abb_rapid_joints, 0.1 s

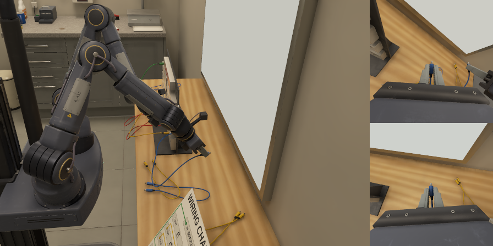R joints -62 58 -60 104 -98 -23 116, 566 -28 223, 58 17 -79, 28 -96 0, 11. L joints -17 25 -4 133 40 -27 -9, 474 131 226, 72 -9 -69, 30 -85 43, 10. Torso joints 582. Base. Camera 325 -1015 950, 14 85 -51, 99 -14 4
T_ROB_R: MoveAbsJ [-62.1,58.5,-59.7,103.8,-97.8,-22.7,116.3], vmax, fine, tool0;
T_ROB_R: g_MoveTo 10.7;
T_ROB_L: MoveAbsJ [-16.8,24.7,-3.9,132.9,39.6,-27.1,-9.0], vmax, fine, tool0;
T_ROB_L: g_MoveTo 10.3;
Set_torso [581.9];
Set_base [0.0,0.0,0.0];

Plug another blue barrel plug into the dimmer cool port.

T_ROB_R: MoveAbsJ [-65.6,57.2,-64.7,105.3,-102.9,-24.7,123.0], vmax, fine, tool0;
T_ROB_R: g_MoveTo 0.0;
T_ROB_L: MoveAbsJ [-23.1,22.6,-9.0,130.6,49.1,-22.6,-19.2], vmax, fine, tool0;
T_ROB_L: g_MoveTo 0.0;
